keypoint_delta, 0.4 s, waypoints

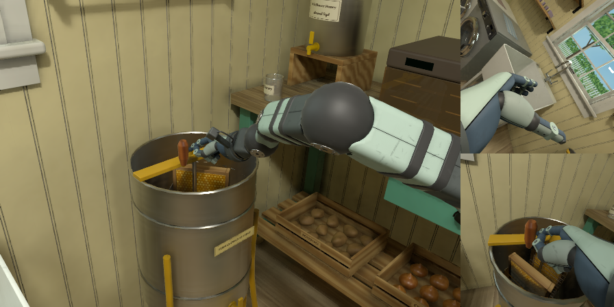R -65 452 813, -67 74 1, -12 -11 99, 0, tips 27 66 79, 24 93 102, 5 34 53, -8 31 50. L -47 261 182, -33 -15 93, 92 -28 28, 81, tips 13 10 103, 18 -89 104, 3 -89 105, -11 -90 102. Camera 1377, 1 46 89, 100 -3 0

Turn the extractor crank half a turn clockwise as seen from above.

R444508511496497521497493520t500500501i500500499m500500500r500500500 L500500500500500500500500500
